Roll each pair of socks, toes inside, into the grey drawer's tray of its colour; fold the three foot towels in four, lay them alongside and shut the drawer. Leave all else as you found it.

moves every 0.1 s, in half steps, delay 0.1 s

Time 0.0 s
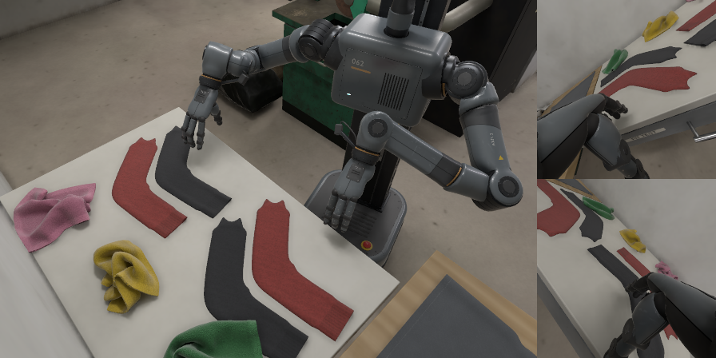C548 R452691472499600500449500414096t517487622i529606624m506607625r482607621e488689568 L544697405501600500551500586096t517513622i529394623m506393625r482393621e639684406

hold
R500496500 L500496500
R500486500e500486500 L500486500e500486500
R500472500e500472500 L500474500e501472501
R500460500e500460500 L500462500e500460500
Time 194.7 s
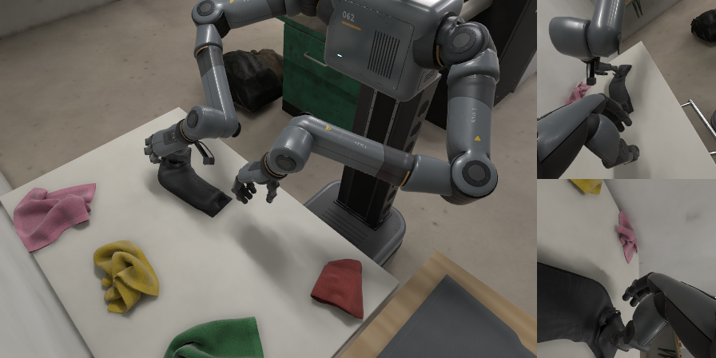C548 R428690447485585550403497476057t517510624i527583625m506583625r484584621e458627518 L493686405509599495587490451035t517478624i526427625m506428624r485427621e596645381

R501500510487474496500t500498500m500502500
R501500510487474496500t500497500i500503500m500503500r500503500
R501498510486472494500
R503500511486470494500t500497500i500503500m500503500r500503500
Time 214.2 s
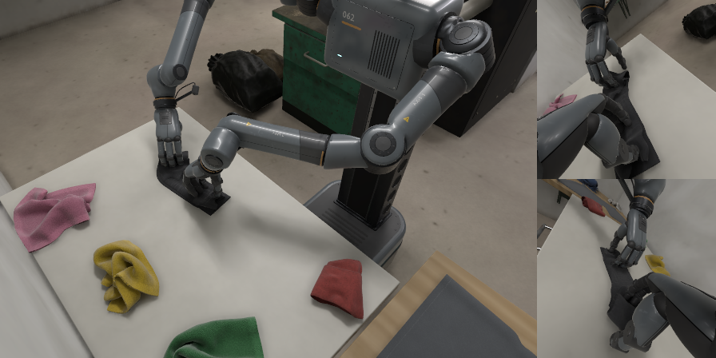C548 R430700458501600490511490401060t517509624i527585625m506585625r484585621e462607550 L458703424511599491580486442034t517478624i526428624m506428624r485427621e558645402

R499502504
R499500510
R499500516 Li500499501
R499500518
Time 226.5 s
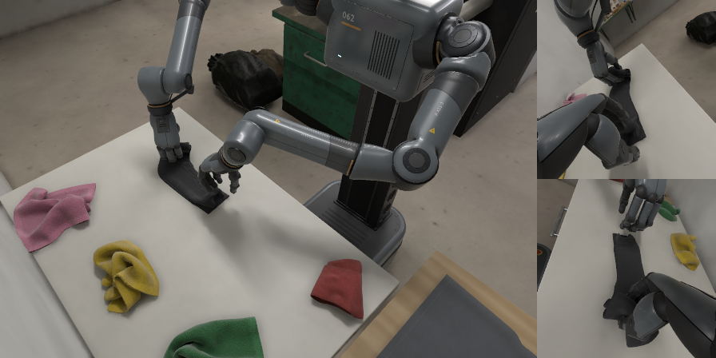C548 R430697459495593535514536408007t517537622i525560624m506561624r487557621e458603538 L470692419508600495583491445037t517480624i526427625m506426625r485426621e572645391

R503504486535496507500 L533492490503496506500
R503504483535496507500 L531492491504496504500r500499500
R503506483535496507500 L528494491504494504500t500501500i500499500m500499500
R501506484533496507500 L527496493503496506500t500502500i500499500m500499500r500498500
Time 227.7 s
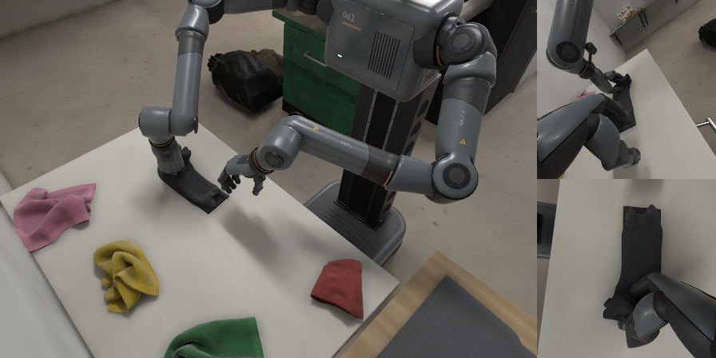C548 R430699454484562577513578439007t517536622i525560623m506559623r487557621e458610506 L483689415500600500587500451043t517483624i526424625m506423625r485423621e591650385

hold
R500500500492500497500
R501500499484500496500e496488524 Le500500500
R501498499480500494500
R503496497480500494500t500506498i500496499
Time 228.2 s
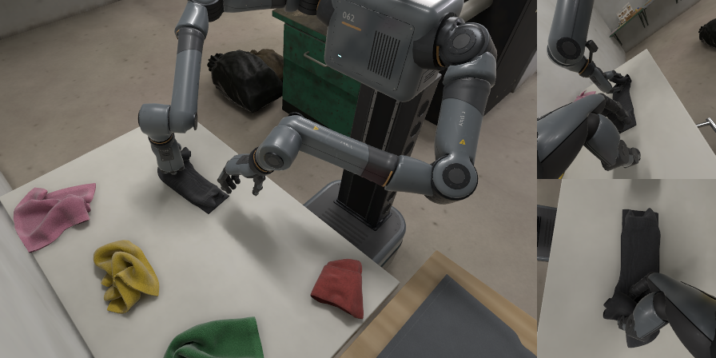C548 R430699454485566573514575435007t517536622i525560623m506559623r487557621e457609509 L483689415500600500587500451043t517483624i526424625m506423625r485423621e591650385

R503496497479500496500t500504500i500498500m500500501r500502500
R501498499480500497500t500497501i500503501m500503501r499506500
R500498497482500496500t500492502i501506501m500505501r499509500
R500496497482500496500t500493501i500504500m500503500r499506500
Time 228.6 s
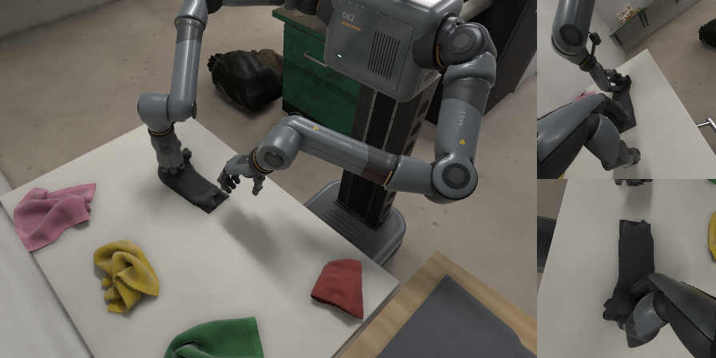C548 R431698453487577562516564425009t517536623i525561624m506561624r486559621e456607516 L483689415500600500587500451043t517483624i526424625m506423625r485423621e590650385

R500496497482500496500t500489500i501507500m500506500r499507500
R500498497484500496500t500496500i500502500m500502500r500502500
R501498499486502497500t500494500i501506500m500506500r499506500
R503498497486500497500t500498500i500502500m500503500r500503500
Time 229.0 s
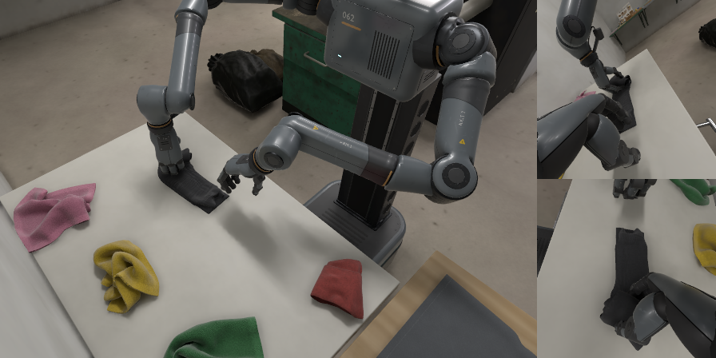C548 R431698452489585552518553417025t517526623i525568625m506567624r486567621e456606522 L483689415500600500587500451043t517483624i526424625m506423625r485423621e590650385

R501498496486500497500t500495500i501506500m500506500r499506500
R500500497486500497500t500498500i500502500m500502500r500502500
R501500499486500497500t500494500i501506500m500506500r499506500
R501498499487500496500m500504500
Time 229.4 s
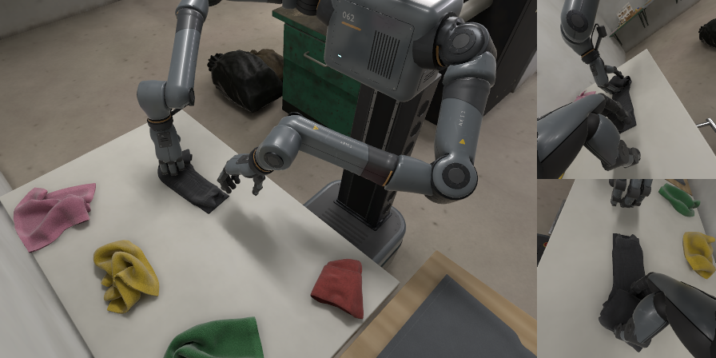C548 R431698451491590542519543412034t517522623i526572625m506572624r485572621e456606527 L483689415500600500587500451043t517483624i526424625m506423625r485423621e591650385

R500498497492500497500i500503500
hold
hold
hold
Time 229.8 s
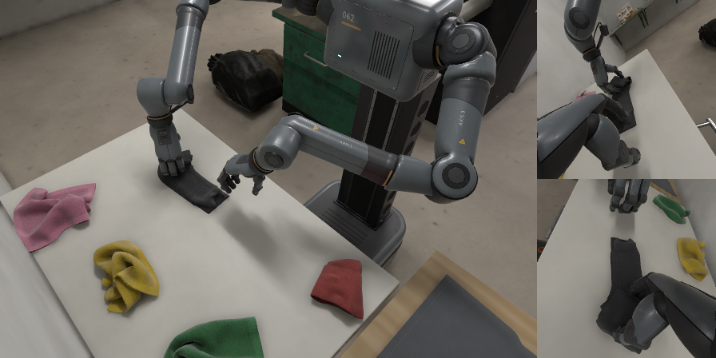C548 R431698450492593536520537409042t517518623i526576625m506576624r485577621e456607529 L483689415500600500587500451043t517483624i526424625m506423625r485423621e590650385

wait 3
R501500496499500499500t500499500i500501500m500501500
R503498492496500499500t500497500i500503500m500503500r500502500
R501496490494500500500t500496500i500504500m500504500r500504500
R503494492493502499500t500498500i500502500m500502500r500502500
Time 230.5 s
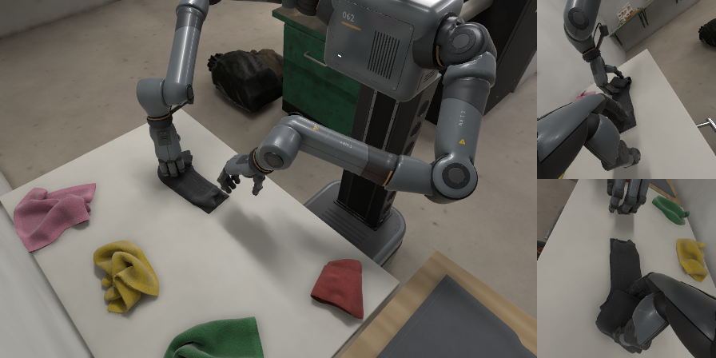C548 R431698449493593535520536409044t517517623i526577625m506577624r485577621e456607529 L483689415500600500587500451043t517483624i526424625m506423625r485423621e590650385

R501488496489502497500t500496500i500504500m500504500r500504500
R500482500484500496500t500498500i500502500m500502500r500502500
R499474507479500496500t500495500i500505500m500505500r500505500
R499472510475500494500t500498500i500502500m500502500r500502500
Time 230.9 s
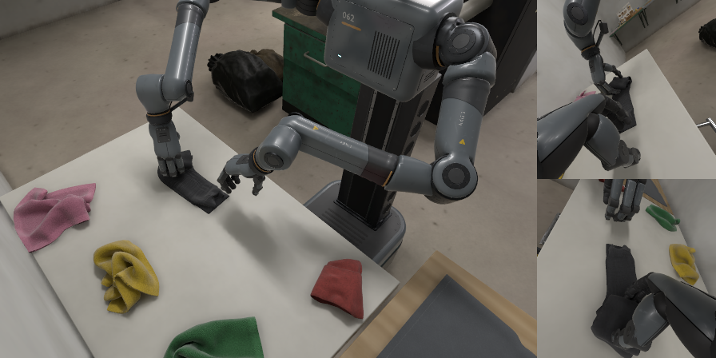C548 R432695448495596528520528406052t517513623i527581625m506581624r484581621e457606532 L483689415500600500587500451043t517483624i526424625m506423625r485423621e591650385

R499476510472500494500t500496500i500504500m500504500r500504500
R499486513470500493500t500498500i500502500m500502500r500502500
R496496518467500493500t500496500i500503500m500503500r500503500
R494500525466502492500t500498500
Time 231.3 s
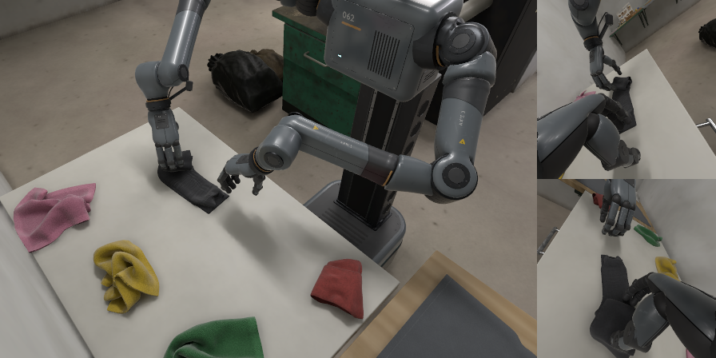C548 R432691449499600507521507403059t517509623i527584625m506585624r484585621e459605542 L483689415500600500587500451043t517483624i526424625m506423625r485423621e591650385

R494502528466502492500t500497500i500502500m500502500r500502500
R493502530467500493500i500502500m500502500r500502500e514512537
R494502525472500494500e510514527
R496502518477500494500e511516523
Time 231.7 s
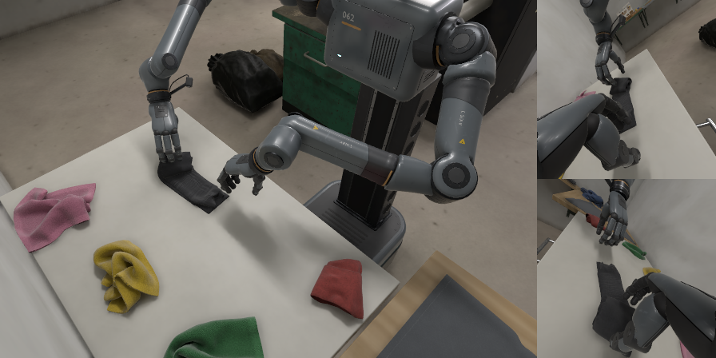C548 R430691454504598482520481404064t517507623i527587625m506587624r484587621e462607551 L483689415500600500587500451043t517483624i526424625m506423625r485423621e591649385

R499502510487500496500
hold
hold
hold
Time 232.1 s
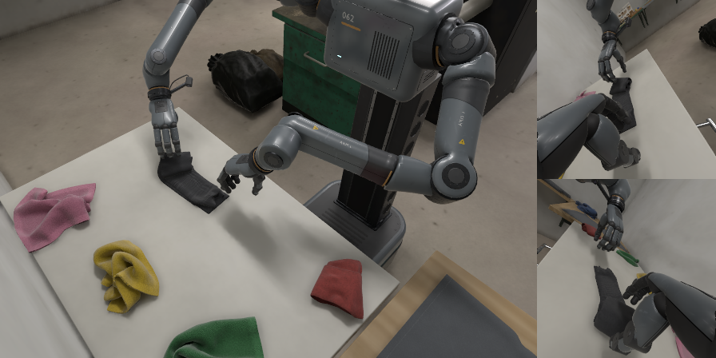C548 R430691456506595471520470407065t517506623i527587625m506588624r484588621e464609554 L483689415500600500587500451043t517483624i526424625m506423625r485423621e590650385

hold
R500510500t500502500i500498500m500498500r500498500
R500520500497500500500t500505500i500497500m500499500r501494500
R499530501494500500500t500503500m500498500r500499500e501534501 Le500498500
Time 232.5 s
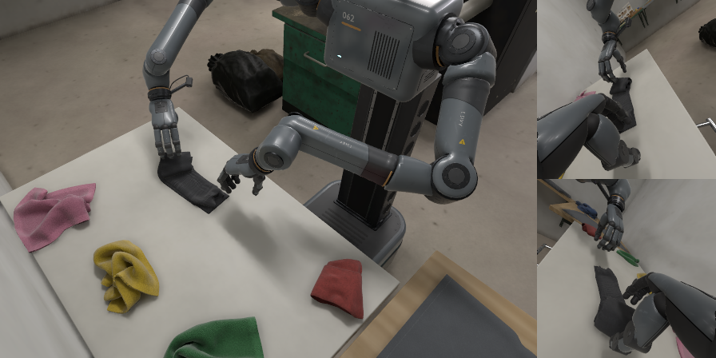C548 R430691456507596471520471406065t517506623i527587625m506588624r484588621e464610554 L483689415500600500587500451043t517483624i526424625m506423625r485423621e590650385

R497534500494500500500t500505500i499495500m500495500r500496500e503542503
R499532501496500499500t500505500i500495500r500495500e501538499
R499524499496500499500i500495500m500495500r500495500e503530500
R500514500t500501500i500499500m500499500r500494500
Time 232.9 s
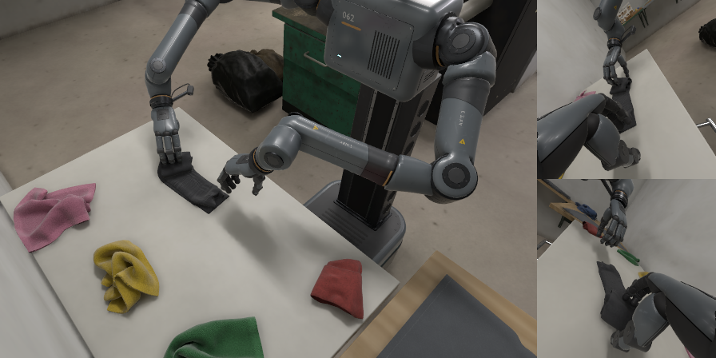C548 R429698456507594468520467408055t517511623i527582625m506583624r484583621e464617554 L483689415500600500587500451043t517483624i526424625m506423625r485423621e591650385

R501506501t500505500i500497500m500498500r500495500
Rt501509500i500494500m500497500
Rt501511499i499493499m500496499r500497499
Rt500497500i500501500m500499500r500503499
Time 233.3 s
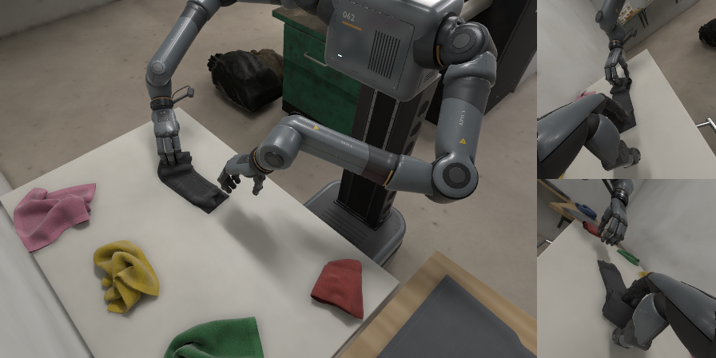C548 R429699456507594467519466408046t517517623i526578625m506580625r485576622e464619554 L483689415500600500587500451043t517483624i526424625m506423625r485423621e591650385

R500502500497500500500t500495500i500501500m500498500r500501500
R500500500494500500500
R500502503493500499500t500498500i500497500m500497500r500497500
R499504504492500497500t500501500i500499500m500501500r500495500e507522507
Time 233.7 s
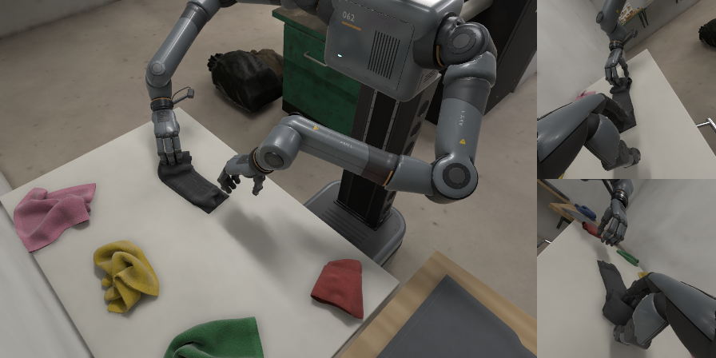C548 R429699456507593465519464409041t517520623i526577624m506578624r485577621e464620555 L483689415500600500587500451043t517483624i526424625m506423625r485423621e591650385

R500504506490500499500t500505500i500497500m500499500
R500506506490500499500t500509499i500495499m500498499r500497500
R500506503490500499500t500508499e508528508
R500504500492500497500t500507499i500495499m500497499r500498500
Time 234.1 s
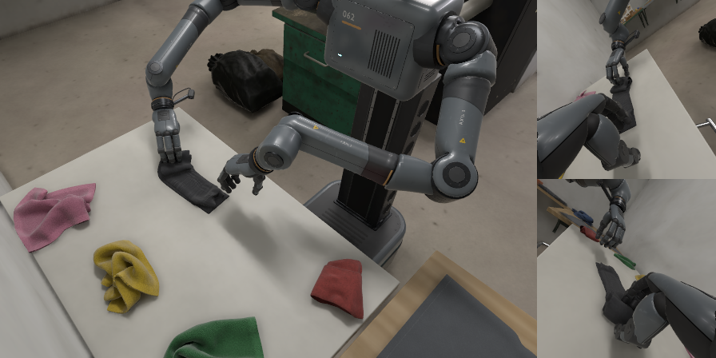C548 R429700457508591459519458411034t517525622i526574624m506577624r485572621e466624556 L483689415500600500587500451043t517483624i526424625m506423625r485423621e591649385

R500502503490500496500m500497500r500497500
R500500503489500497500t500503500i500497500e510528504
R500502503490500499500i500497500m500497500r500497500
R500502503492500500500t500503500i500497500
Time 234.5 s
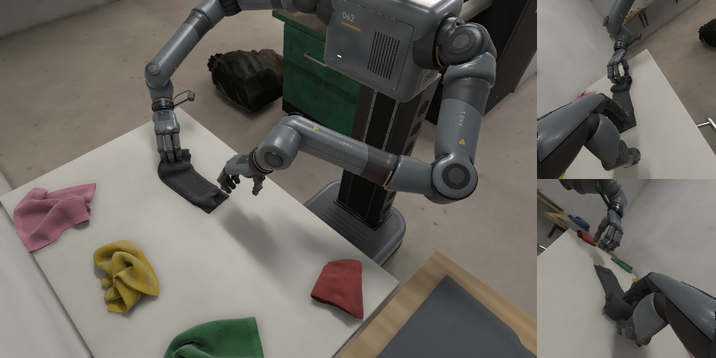C548 R429700457510587452518451415024t517531622i526569623m506573624r485570621e468629558 L483689415500600500587500451043t517483624i526424625m506423625r485423621e591650385

R500502503492500497500i500497500m500497500r500497500e511524506
R500502503492500497500t500503500i500497500
R499502504493500499500t501503500i500497500m500497501r500497500
R500500503494500500500t501503499i500497499m500497500
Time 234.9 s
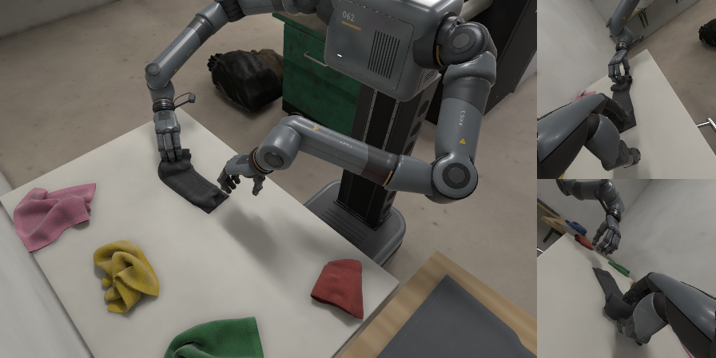C548 R429700458512584447517446418019t517533622i525567624m506570624r486567621e470634559 L483689415500600500587500451043t517483624i526424625m506423625r485423621e591649385

Rt500504499i500496499m500497500r500497500
R501500499m500497499
Ri500497500m500498500
Ri500497500r500499500
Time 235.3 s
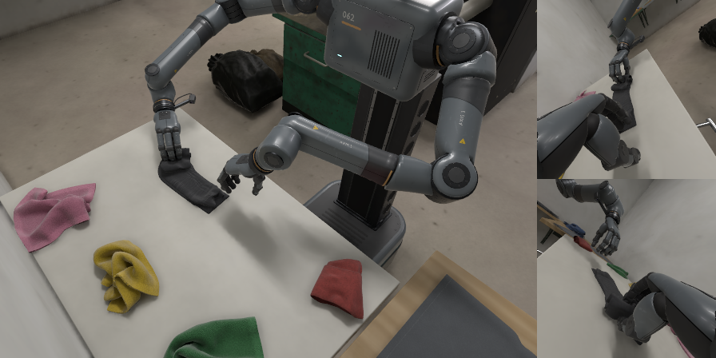C548 R429700458511582445517443419014t517535621i525565623m506568624r486564621e471635559 L483689415500600500587500451043t517483624i526424625m506423625r485423621e591649385

Rt501503500m500498500r500499500
Ri500497500r500498500
Rt501504499i500497499
Rt500505499i500496499m500497500r500498500
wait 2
Ri500496499r500499500
Rt501505499i500495499m500498499r500498500
hold
R500500500503500500500e501504501
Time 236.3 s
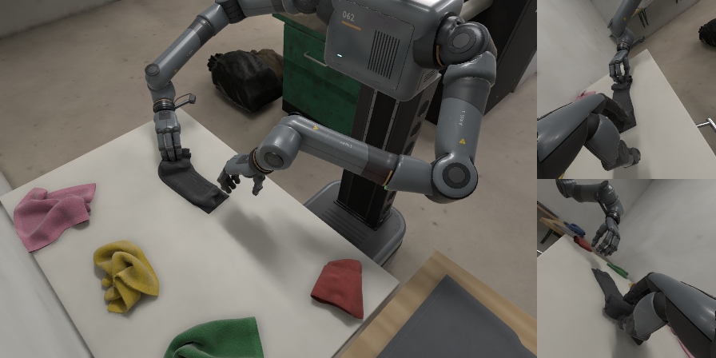C548 R429700458511582445517443419010t517537622i525563624m506565624r486560621e470635559 L483689415500600500587500451043t517483624i526424625m506423625r485423621e591649385

R499498499507498501500m500497499
R500496497514496503500r500499500e496490499
R501494496521496504500
R503494494524496504500i500495499
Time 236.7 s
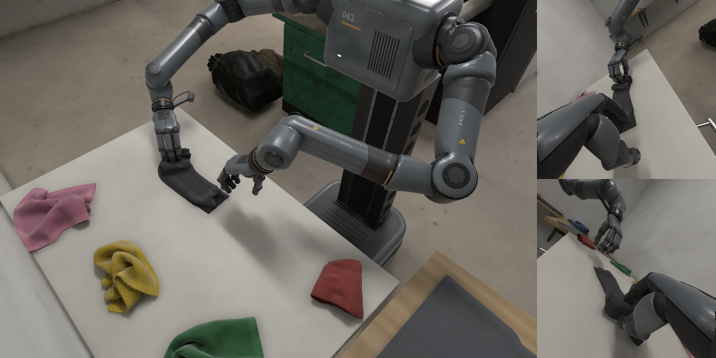C548 R429700458511587451519450416010t517537622i525563624m506564624r486559621e470634559 L483689415500600500587500451043t517483624i526424625m506423625r485423621e590650385

R501492493527494507500
R500492494530494510500t500506498
R500492494531494508500r500499500
R501492493531494508500
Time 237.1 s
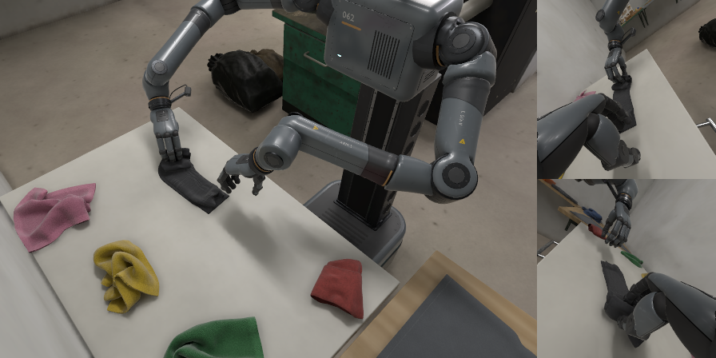C548 R429699457508595471525470408010t517537622i525562624m506564624r486559621e467627556 L483689415500600500587500451043t517483624i526424625m506423625r485423621e590650385

R503492492530494510500
R503494492530494510500t501506498m500498500
R503496492531494508500
R504496490533492510500
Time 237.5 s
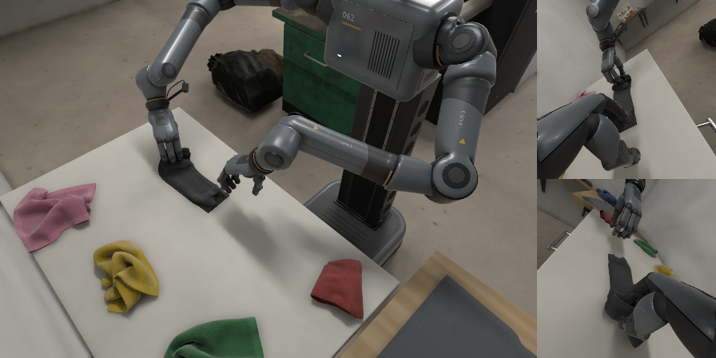C548 R429698456502600494530494405009t517537622i525562624m506563624r486558621e463621552 L483689415500600500587500451043t517483624i526424625m506423625r485423621e590650385

R503496489534492511500
R503496489533492513500
R506496489533492513500
R504498490531492511500
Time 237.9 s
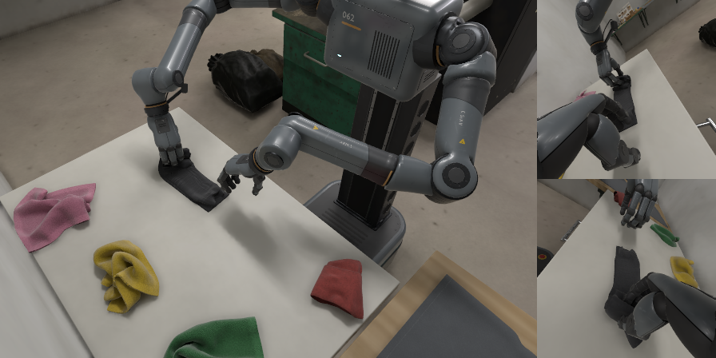C548 R429697455493598519535520408009t517537622i525561624m506563624r486558621e460620544 L483689415500600500587500451043t517483624i526424625m506423625r485423621e590650385

R504500490530494513500
R504502490528494514500
R504502490528492514500
R504504490530492513500i500496499
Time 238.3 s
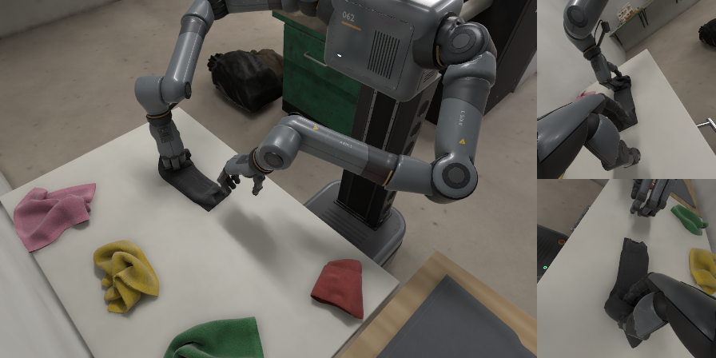C548 R430697454483590539536543417009t517537622i525561624m506563624r486558621e458621535 L483689415500600500587500451043t517483624i526424625m506423625r485423621e590650385

R504504490530492513500
R504506490528494514500
R504506490527494513500i500496499e500500452
R503506492524492513500t501507498
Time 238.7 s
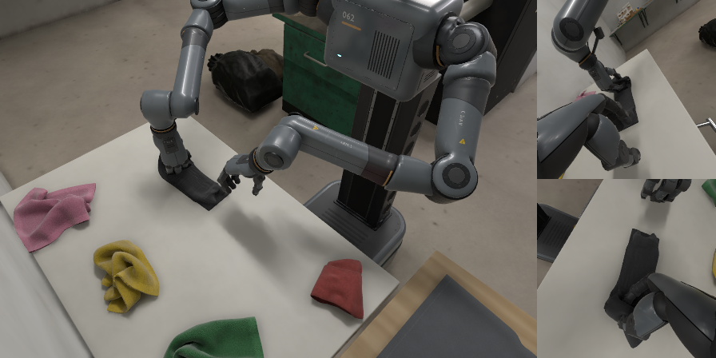C548 R430698452472578556534563430009t517536622i525561624m506562624r486558621e457622524 L483689415500600500587500451043t517483624i526424625m506423625r485423621e590649385

R503506494523492511500m500499500
R503508494520494511500
R501508496517496508500i500496499r500499500
R501508499511498506500
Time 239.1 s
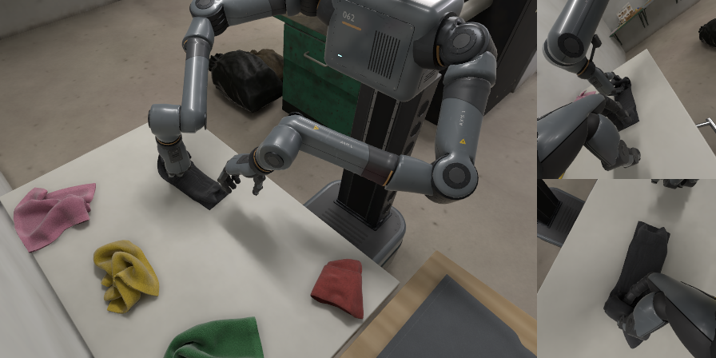C548 R431698451463565566531576443008t517536623i525560624m506560623r486558621e458623515 L483689415500600500587500451043t517483624i526424625m506423625r485423621e590650385

Rm500501500
Ri500496499
hold
Rm500501501
hold
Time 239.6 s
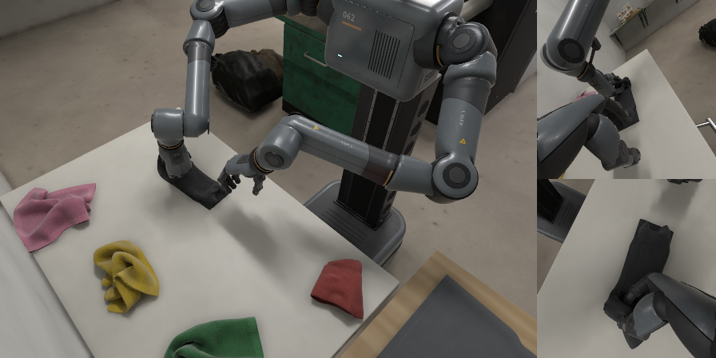C548 R431698450462562568530578445008t517535623i525560624m506559623r487557621e458623512 L483689415500600500587500451043t517483624i526424625m506423625r485423621e591650385

R500504503497500497500
R500502503492500494500t500509497
R500500503486500489500t500508497
R500496500483500489500t500504499i500498500r500502500
R501494499483500489500t500497500i500503500m500504501r499506500
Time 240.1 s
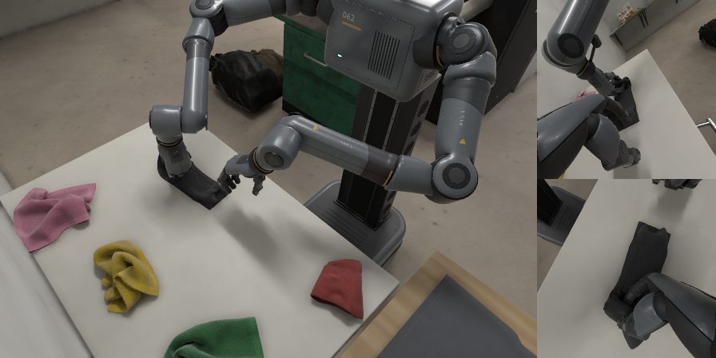C548 R431698450464568564533574441008t517536623i525560624m506559623r487557621e458623515 L483689415500600500587500451043t517483624i526424625m506423625r485423621e590650385

R501494499483500489500t500494501i500504501m500504501r499507500
R501494499482500490500t500492501i501506501m500506501r499508500
R501494499482500490500t499492500i501506500m500507500
R500494500483500492500i500504500m500506500r500504500
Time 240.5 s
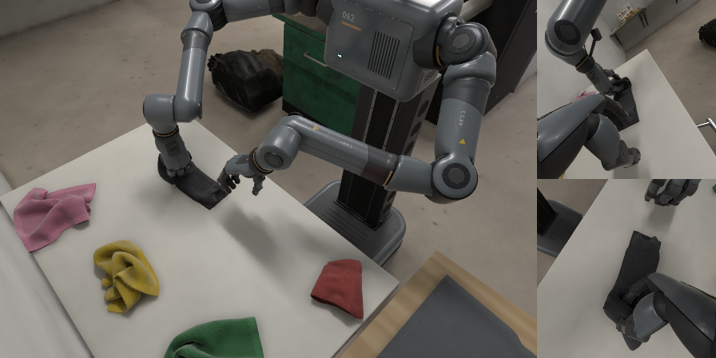C548 R431697450469578555538563432018t517530624i525564625m506564624r486564621e457622521 L483689415500600500587500451043t517483624i526424625m506423625r485423621e590650385

R501496499486502492500t500496500i500504500m500504500r500504500
R501498499486502492500r500504500
R503498497487500493500t500497500i500504500m500503500r500505500
R503498497487500493500t500496500i500504500m500504500r500504500
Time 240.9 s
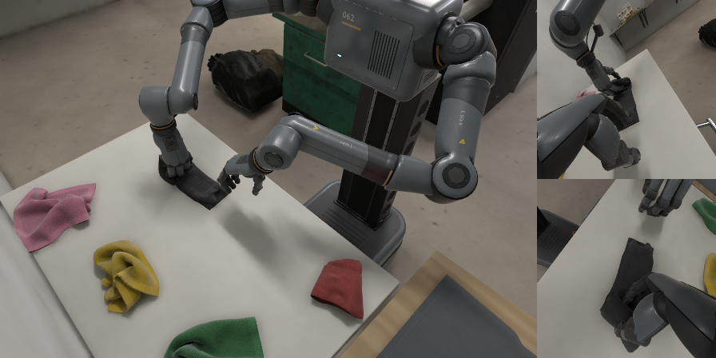C548 R432696449475586545542552425029t517524624i526569625m506569624r485569621e457622526 L483689415500600500587500451043t517483624i526424625m506423625r485423621e591650385

R501500499487500493500t500496500i500505500m500505500r500504500
R500498497487500493500t500497500m500503500
R500498497487500493500t500496500i500504500m500504500r500504500
R501500499490500493500
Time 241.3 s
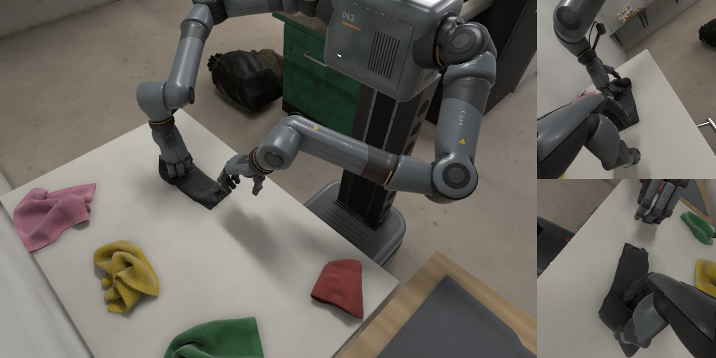C548 R432696448479591537544542421038t517520624i526574625m506574624r485574621e457622530 L483689415500600500587500451043t517483624i526424625m506423625r485423621e591650385

Rt500497500
hold
Rr500501500
hold
hold
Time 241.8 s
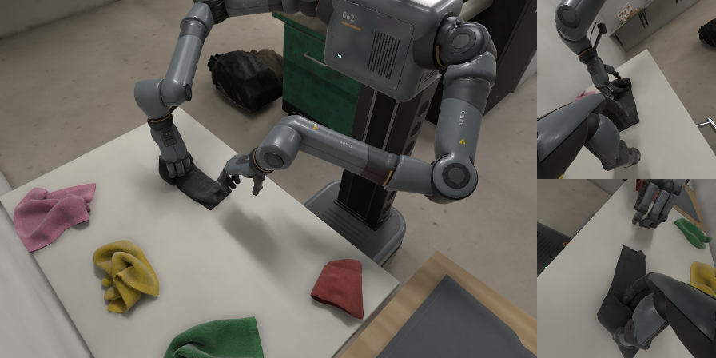C548 R432696448482593533546537419044t517517624i526576625m506577624r485577621e458622531 L483689415500600500587500451043t517483624i526424625m506423625r485423621e591650385

R501498499497500500500t500498500i500502500m500502500r500502500
R503494497494500497500i500503500r500502500
R503492497493500496500t500497500i500504500m500504500r500503500
R501488496492500494500m500502500
R500484500487500493500t500497500i500503500m500503500r500503500
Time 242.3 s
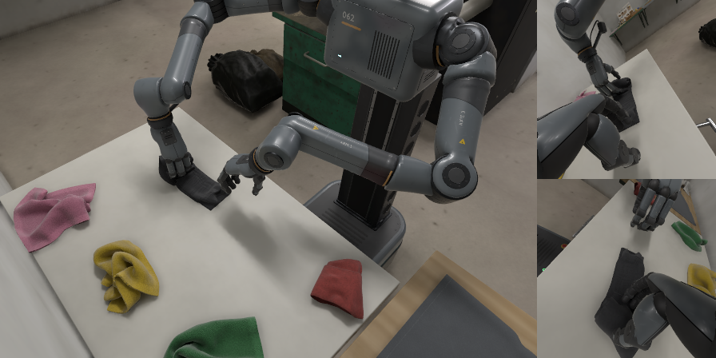C548 R433695447483594529546534418048t516515624i526579625m506579624r485579621e458622532 L483689415500600500587500451043t517483624i526424625m506423625r485423621e590650385

R499480504484502490500
R496476510480500489500t500496500i500503500m500503500r500503500e503484528
R493474513479500487500t500498500
R492480514476500487500t500497500i500502500m500502500r500502500
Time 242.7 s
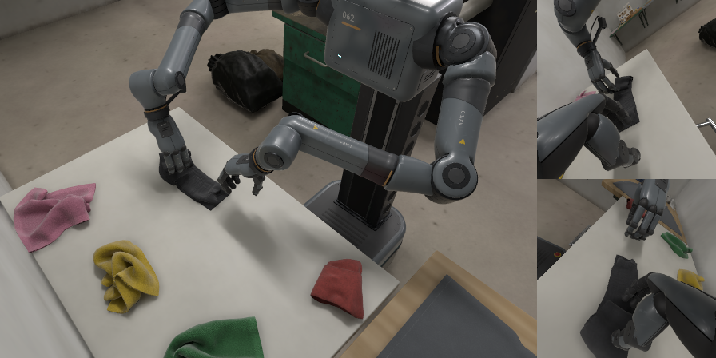C548 R433691447490598518548521415054t516512624i527582625m506582624r484582621e458620537 L483689415500600500587500451043t517483624i526424625m506423625r485423621e591650385

R493490513475502486500i500502500m500502500r500502500
R492498514473502484500
R492502514472500483500
R492506514470500482500
